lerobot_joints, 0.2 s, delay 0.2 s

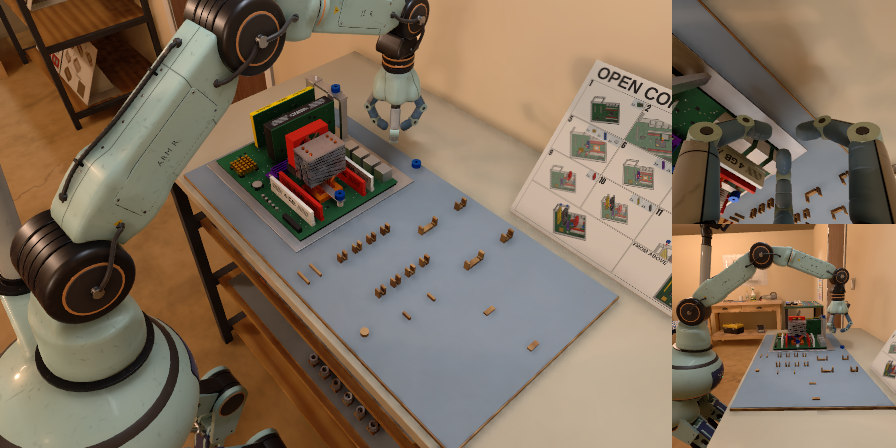R joints -5 39 63 -1 68 80, 603 59 74, 0 0 -100, 27 -96 -1, 30, tips 0 -23 132, 20 12 132, -20 11 133. Torso joints 208. Base. Camera -37 -581 726, 42 56 -71, 78 -63 -4
{"j1.pos": -5.5, "j2.pos": 38.9, "j3.pos": 62.7, "j4.pos": -0.7, "j5.pos": 68.3, "j6.pos": 80.0, "grip.pos": 21, "thumb_x.pos": 0.0, "thumb_y.pos": -22.8, "thumb_z.pos": 132.5, "index_x.pos": 19.6, "index_y.pos": 11.6, "index_z.pos": 132.5, "middle_x.pos": -20.0, "middle_y.pos": 11.0, "middle_z.pos": 132.9, "t1.pos": 208.4, "forward.pos": 0.0, "left.pos": 0.0, "turn_left.pos": 0.0}

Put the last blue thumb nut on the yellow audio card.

{"j1.pos": -0.9, "j2.pos": 42.7, "j3.pos": 61.8, "j4.pos": -0.1, "j5.pos": 65.2, "j6.pos": 61.3, "grip.pos": 21, "thumb_x.pos": 0.0, "thumb_y.pos": -22.9, "thumb_z.pos": 132.4, "index_x.pos": 19.2, "index_y.pos": 10.8, "index_z.pos": 132.2, "middle_x.pos": -20.1, "middle_y.pos": 11.1, "middle_z.pos": 132.8, "t1.pos": 208.4, "forward.pos": -0.1, "left.pos": -0.1, "turn_left.pos": 0.0}
